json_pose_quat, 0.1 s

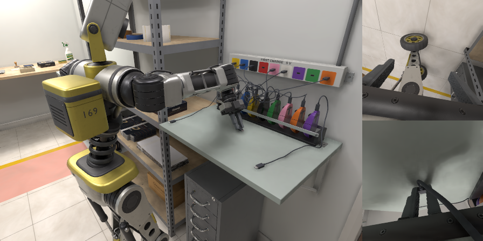R 516 -286 942, -28 -58 -76, 90 -44 0, 15. L 145 336 523, -23 -31 -92, 96 -24 -16, 110. Base. Camera -333 -665 1408, 68 59 -43, 64 -77 -3
{"right": {"position": [0.516, -0.286, 0.942], "rotation": [0.182, 0.796, 0.499, -0.292], "gripper": 0.015}, "left": {"position": [0.145, 0.336, 0.523], "rotation": [0.051, 0.764, 0.615, -0.191], "gripper": 0.110}, "base": [0.000, 0.000, 0.000]}

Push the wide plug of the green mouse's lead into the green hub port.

{"right": {"position": [0.508, -0.302, 0.983], "rotation": [0.181, 0.775, 0.542, -0.272], "gripper": 0.000}}
